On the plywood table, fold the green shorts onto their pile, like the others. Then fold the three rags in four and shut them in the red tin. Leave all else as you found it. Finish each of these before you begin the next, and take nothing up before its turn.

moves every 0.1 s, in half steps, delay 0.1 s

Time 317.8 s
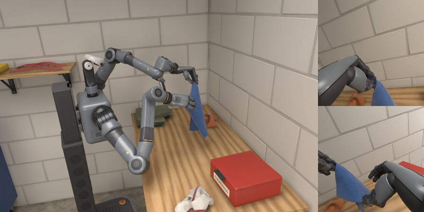C522 R530627566536557573590500456050t517514624i527580625m506580625r484580621e464677501 L546605593549585481420534450000t515463624i524449625m506448626r487453621e425568638

hold
hold
hold
hold
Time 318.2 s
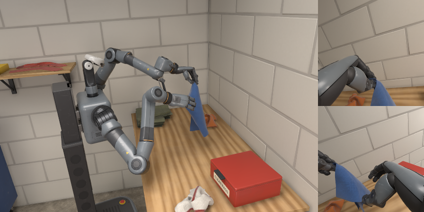C522 R530627566536557573590500456050t517514624i527580625m506580625r484580621e464677501 L546605593549585481420534450000t515463624i524449625m506448626r487453621e425568638

hold
hold
hold
hold
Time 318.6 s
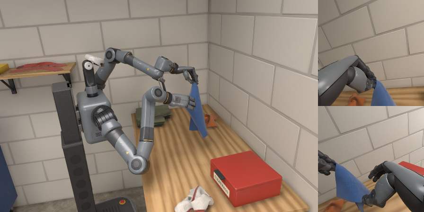C522 R530627566536557573590500456050t517514624i527580625m506580625r484580621e464677501 L546605593549585481420534450000t515463624i524449625m506448626r487453621e425568638

hold
hold
hold
hold
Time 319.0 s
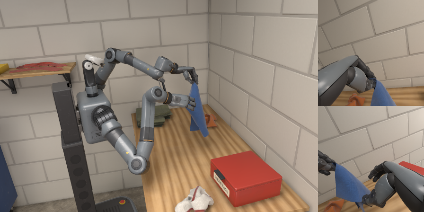C522 R530627566536557573590500456050t517514624i527580625m506580625r484580621e464677501 L546605593549585481420534450000t515463624i524449625m506448626r487453621e425568638

hold
hold
hold
hold
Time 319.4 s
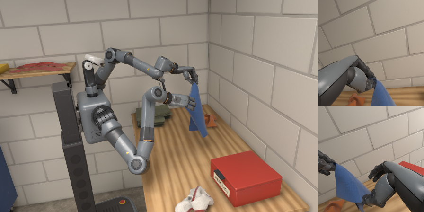C522 R530627566536557573590500456050t517514624i527580625m506580625r484580621e464677501 L546605593549585481420534450000t515463624i524449625m506448626r487453621e425568638

R502498516500508500500t500497500i500502500m500502500r500503500e526516547
R502498530500516500500t500495500i500505500m500505500r500505500e538512559
R501498540500518500500e535492534
R501500540500518500500
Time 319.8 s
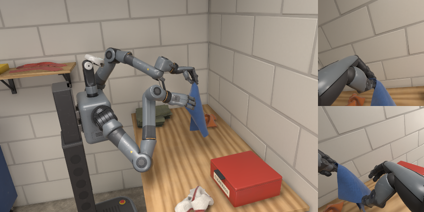C522 R530626571543558570585500448058t517510624i527584625m506584625r484584621e469678508 L546605593549585481420534450000t515463624i524449625m506448626r487453621e425568638

R505504534500516500500
R510508529500510500500
R514514528
R516518526
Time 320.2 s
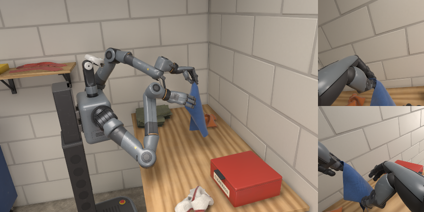C522 R533628578548558566581500441060t517509624i527585625m506585625r484585621e473675510 L546605593549585481420534450000t515463624i524449625m506448626r487453621e425568638

R515520524
R515520522
R510512515
hold
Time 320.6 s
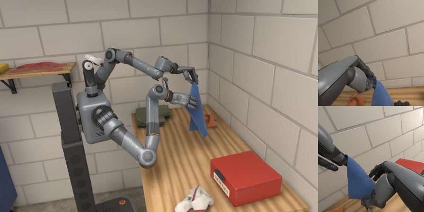C522 R536632582548558566581500441060t517509624i527585625m506585625r484585621e474675511 L546605593549585481420534450000t515463624i524449625m506448626r487453621e425568638

hold
hold
hold
hold
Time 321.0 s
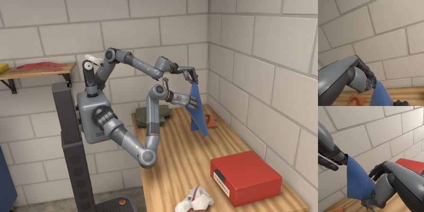C522 R536632582548558566581500441060t517509624i527585625m506585625r484585621e474675511 L546605593549585481420534450000t515463624i524449625m506448626r487453621e425568638

hold
hold
hold
hold
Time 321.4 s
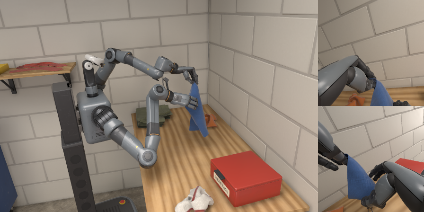C522 R536632582548558566581500441060t517509624i527585625m506585625r484585621e474675511 L546605593549585481420534450000t515463624i524449625m506448626r487453621e425568639

hold
hold
hold
Rt500506500i500495500m500495500r500495500
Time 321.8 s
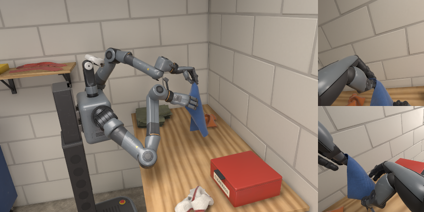C522 R536632582548558566581500441060t517509624i527585625m506585625r484585621e474675511 L546605593549585481420534450000t515463624i524449625m506448626r487453621e425568639

hold
Ri500495500m500495500r500495500
Rt500504500i500495500m500495500r500495500
Rt500504500i500495500m500494500r500495500
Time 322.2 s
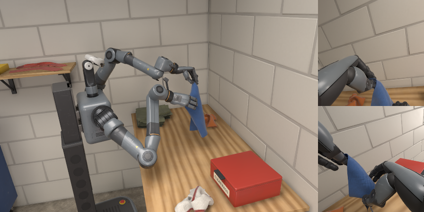C522 R536632582548558566581500441048t517515624i526579625m506579625r485579621e474675511 L546605593549585481420534450000t515463624i524449625m506448626r487453621e425568639

Ri500495500m500494500r500495500
Rt500504500i500495500m500494500r500495500
Rt500504500i500495500m500494500r500495500
Rt500504500i500495500m500494500r500495500
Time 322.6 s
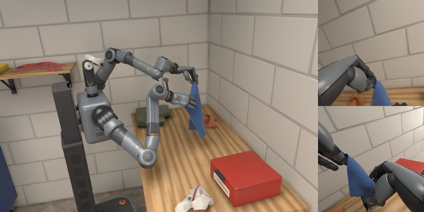C522 R536632582548558566581500441037t517519624i526573625m506572625r485573621e474675511 L546605593549585481420534450000t515463624i524449625m506448626r487453621e425568639

Rt500504500i500495500m500494500r500495500
Rt500504500i500495500m500494500r500495500
Rt500505500i500495500m500494500r500495500
Rt500505500i500495500m500494500r500495500
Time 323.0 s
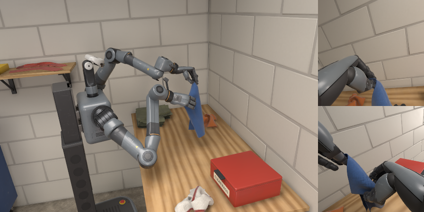C522 R536632582548558566581500441025t517524624i525567625m506564625r486566621e474675511 L546605593549585481420534450000t515463624i524449625m506448626r487453621e425568639

Rt500505500i500495500m500494500r500495500
Rt500505500i500495500m500494500r500495500
Rt499505500i500495500m500494500r500495500
Rt499505500i500495500m500494500r500495500
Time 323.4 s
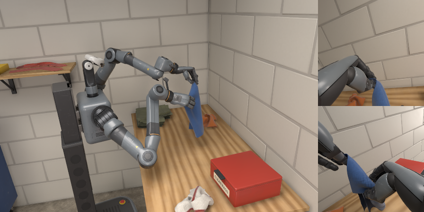C522 R536632582548558566581500441013t517530624i525561625m506557625r486560621e474675511 L546605593549585481420534450000t515463624i524449625m506448626r487453621e425568639

Rt500506500i499495500m500494499r500495500
Rt500506500i499494500m500493499r500495500
Rt500506500i499494500m500494500r500495500
Rt500506500i499494500m500495500r500495500
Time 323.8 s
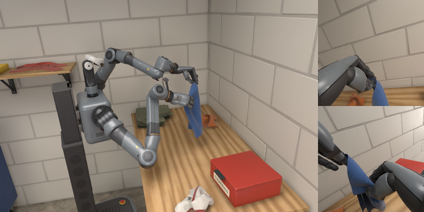C522 R536632582548558566581500441002t517535624i524555625m506551625r487554621e474675511 L546605593549585481420534450000t515463624i524450625m506448626r487453621e425568639

Rt500508499i499493499r500495500
Rt501511497i499493498m500495498r500495500
Rt503527490i499484494m500490495
Rt506541480i498476489m500486492
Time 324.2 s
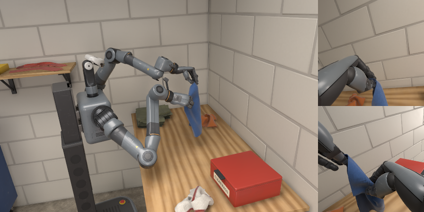C522 R536632582548558566581500441000t516535625i524553626m506550627r487549621e474675511 L546605593549585481420534450000t515463624i524450625m506448626r487453621e425568639

Rt507545475i498473486m500485490
R500502502
hold
Rm500484491
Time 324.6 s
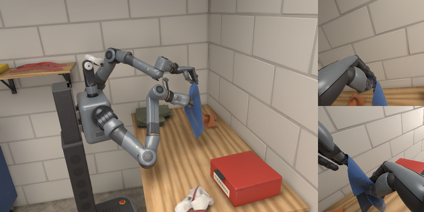C522 R536632582548558566581500441000t516536625i524553626m506551626r487549621e473676511 L546605593549585481420534450000t515463624i524450625m506448626r487453621e425568639

R500500502
hold
R500500502
hold
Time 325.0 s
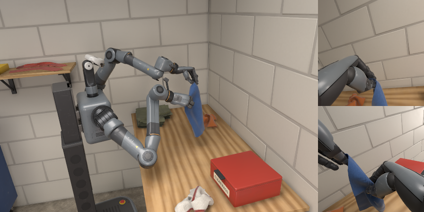C522 R536632582548558566581500441000t516536625i524553626m506552626r487549621e474675511 L546605593549585481420534450000t515463624i524450625m506448626r487453621e425568639

hold
hold
hold
hold
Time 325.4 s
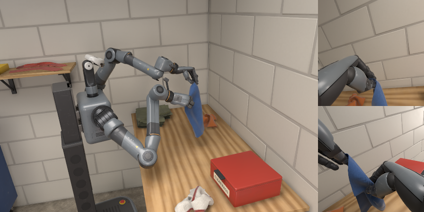C522 R536632583548558566581500441000t516536625i524553626m506552626r487549621e474675511 L546605593549585481420534450000t515463624i524450625m506448626r487453621e425568638

hold
hold
hold
hold
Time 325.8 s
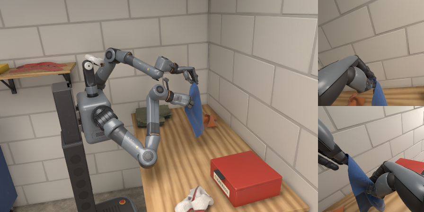C522 R536632583548558566581500441000t516536625i524553626m506552626r487549621e474675511 L546605593549585481420534450000t515463624i524450625m506448626r487453621e425568639

hold
hold
hold
hold
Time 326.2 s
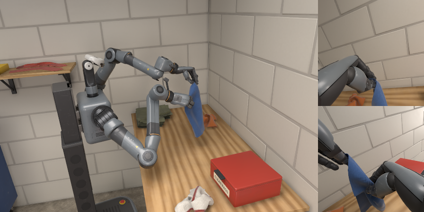C522 R536632583548558566581500441000t516536625i524553626m506552626r487549621e474675511 L546605593549585481420534450000t515463624i524450625m506448626r487453621e425568639

hold
hold
hold
hold
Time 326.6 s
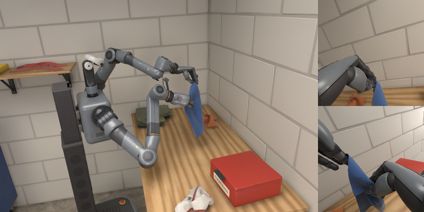C522 R536632583548558566581500441000t516536625i524553626m506552626r487549621e474675511 L546605593549585481420534450000t515463624i524450625m506448626r487453621e425568639

hold
hold
hold
hold
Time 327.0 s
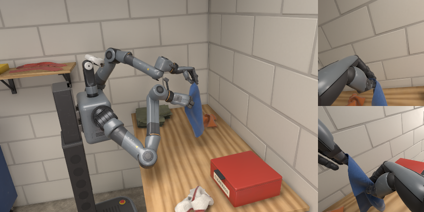C522 R536632583548558566581500441000t516536625i524553626m506552626r487549621e474675511 L546605593549585481420534450000t515463624i524450625m506448626r487453621e425568639

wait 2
R501494506496490503500 L492500517498506502500
R501488510491478505500 L484500532499512504500e494492557
R500484514488474504500 L484500543499514504500
R500486516488474504500 L484500543499514506500
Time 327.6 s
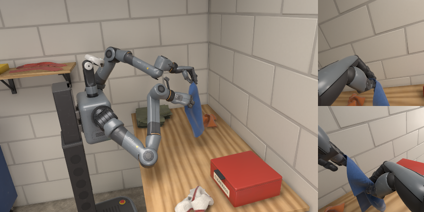C522 R536631584540561568587499450000t516536625i524553626m506552626r487549621e475674512 L544605597546586478417533454000t515463624i524449625m506448626r487453621e424567648

R502486514491474505500 L483500539497514506500
R501486510491472505500 L482498535497514506500
R502486512490472503500 L483500539499514506500
R500486516488474504500 L481502541499514506500
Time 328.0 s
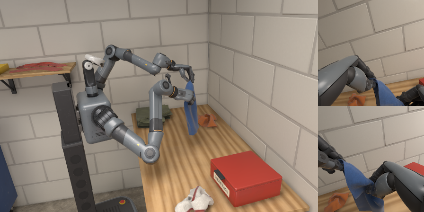C522 R536628587524568570595499468000t516536625i524553626m506552626r487549621e479670513 L540605605540587472412528463000t515463624i524449625m506448626r487453621e421567659

R489490526488476500500 L474504544499512506500e476500548
R478494535489476495500 L464506549501512506500e468498551
R471496538491476493500 L458506550501512506500e465502555
R469494540491478493500 L456506550499512506500e465506557
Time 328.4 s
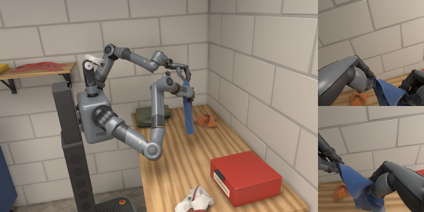C522 R533627593512573567599497487000t516536625i524553626m506552626r487549621e481667515 L534606615533589469407525471000t515463624i524449625m506448626r487453621e414567670

R471494542491478493500 L458508550501512506500e465510555
R473496540491476493500 L460508550501512506500e467514553
R471498540491476493500 L458508550501512506500e465518553
R471496540491476493500 L458508550501512506500e464520551
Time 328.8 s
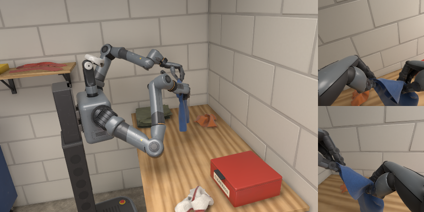C522 R526626602504578563600491504000t516536625i524553626m506552626r487549621e484665518 L525608626527590466404521480000t515463624i524450625m506448626r487453621e407570682

R471494540491476493500 L458508550501512506500e466522549
R471496540491478493500 L458508550501512508500e468526547
R471496540491478493500 L458508550501512508500e468528545
R471498540491478495500 L460508548499512506500e465526541
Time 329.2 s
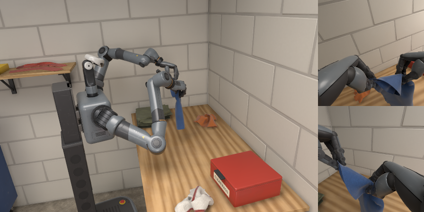C522 R520626610498582557597487522000t516536625i524553626m506552626r487549621e487661522 L515610637520591465402517488000t515463624i524450625m506448626r487453621e399575693

R467506537494486497500 L459512542499508504500
R460514534498494500500 L456516536501504504500
R456516532500500502500 L456516532501500504500
R456516532501500504500 L458516532501500504500
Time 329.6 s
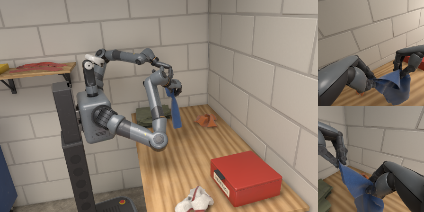C522 R512627618494584554594487531000t516536625i524553626m506552626r487549621e489661526 L506613646515592463401514493000t515463624i524450625m506448626r487453621e391580700

R458518532 L458518534501500504500
R458520532498500502500 L458518534501500504500
R456518534498500502500 L458518532501500504500
R456516534499500504500 L458518532
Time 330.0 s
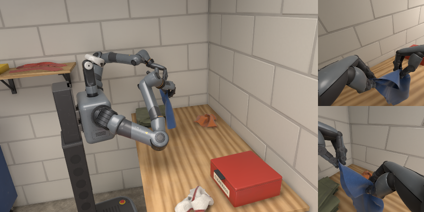C522 R503631625493584553595489530000t516536625i524553626m506552626r487549621e490661531 L497617653513592464401512493000t515463624i524450625m506448626r487453621e382586705

R458518532 L458518534499500504500
R460518530498498502500 L460518532
R476510519 L476510517
L493502505
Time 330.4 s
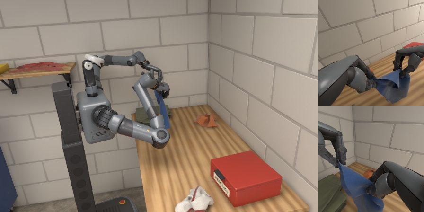C522 R494635632491585552595491531000t516536625i524553626m506552626r487549621e490661535 L488621660512592463401510493000t515463624i524450625m506448626r487453621e374592708

R502500498
hold
L500500500
hold
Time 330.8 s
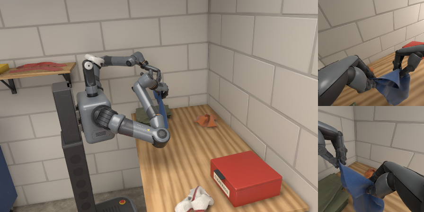C522 R494635632491585553595491531000t516536625i524553626m506552626r487549621e490661535 L488621660511592463401509493000t515463624i524450625m506448626r487453621e374592708

R498500500 L498500502
L498500502
hold
hold
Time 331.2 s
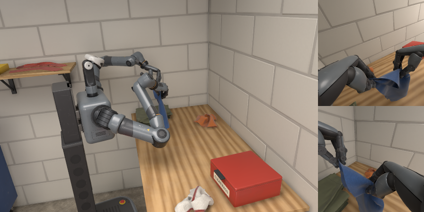C522 R494635632491585552595491531000t516536625i524553626m506552626r487549621e490661535 L488621660511592463401509493000t515463624i524450625m506448626r487453621e374593708

hold
hold
hold
hold
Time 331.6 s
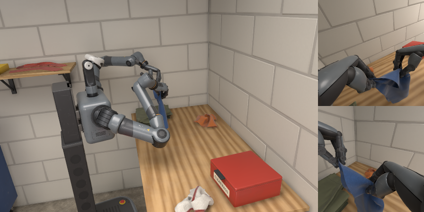C522 R494635632491585552595491531000t516536625i524553626m506552626r487549621e490661535 L488621660511592463401509493000t515463624i524450625m506448626r487453621e374593708

hold
hold
hold
hold
